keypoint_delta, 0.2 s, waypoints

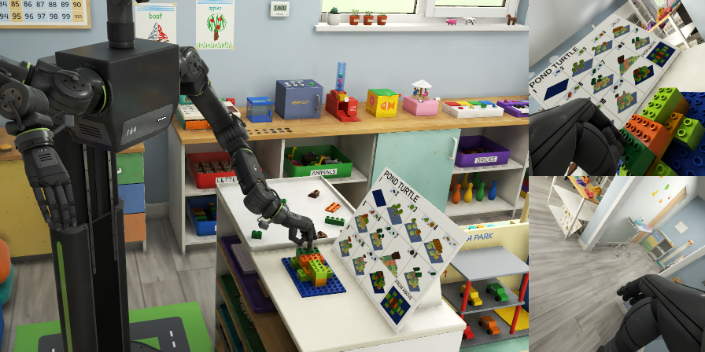R -342 488 923, 0 100 0, 63 0 -78, 81, tips 13 -10 103, 18 89 104, 3 90 105, -11 90 102, -24 88 86. L 167 846 1445, 32 95 -3, -94 32 8, 0, tips 18 -37 67, 14 -42 105, 5 -37 62, -9 -34 55, -19 -33 50. Base. Camera 910, 2 40 92, 100 -5 0

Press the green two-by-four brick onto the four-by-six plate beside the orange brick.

R501500500t500500500 L500514500498500501498501501t500500500i499498500m500500500r500500501l501500500 B500500500
